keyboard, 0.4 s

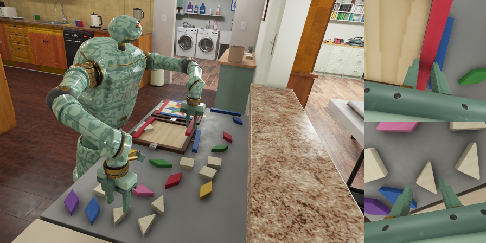R -150 541 528, 0 100 0, 88 0 -48, 51. L 86 510 1031, 1 100 3, 96 0 -26, 23. Base. Camera 592, 4 43 90, 100 -8 0

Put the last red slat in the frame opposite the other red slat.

L> a36 f22 s38 x23
